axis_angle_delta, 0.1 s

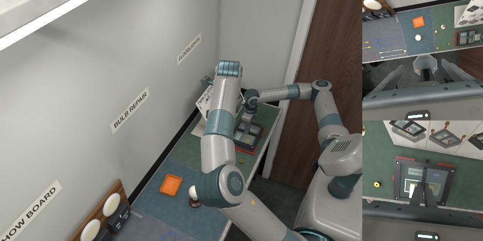R 505 -494 60, 0 0 -100, 0 -100 0, 12. L 461 -7 548, 0 0 -100, 0 -100 0, 128. Base. Camera 208 673 1329, 38 -60 -71, -87 -49 -6

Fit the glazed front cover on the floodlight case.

right position: 0.0 -0.1 -0.5; gripper: 0.0
left position: 0.0 0.0 0.0; rotation: -0.46 -0.89 0.00 0.1
base: 0.0 0.0 0.0
